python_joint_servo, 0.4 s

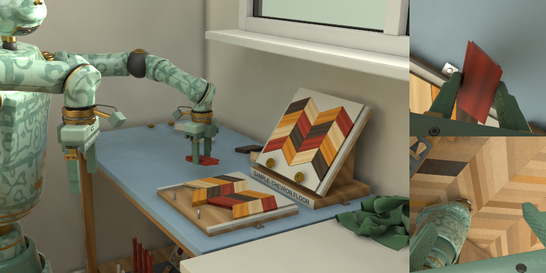R joints -4 115 21 118 142 -98 64, 417 -382 215, 0 0 -100, 0 -100 0, 110. L joints 105 27 -104 72 124 -93 37, 614 179 71, 0 -1 -100, 57 82 -1, 43. Torso joints 233. Base. Camera 760 -1437 628, -8 95 -29, 100 8 0
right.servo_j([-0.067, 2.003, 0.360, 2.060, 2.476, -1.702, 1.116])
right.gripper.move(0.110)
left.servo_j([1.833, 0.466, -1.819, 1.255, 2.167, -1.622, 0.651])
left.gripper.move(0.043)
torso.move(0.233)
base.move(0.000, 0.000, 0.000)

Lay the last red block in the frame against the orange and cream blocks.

left.servo_j([1.783, 0.433, -1.729, 1.295, 2.121, -1.684, 0.229])
left.gripper.move(0.030)
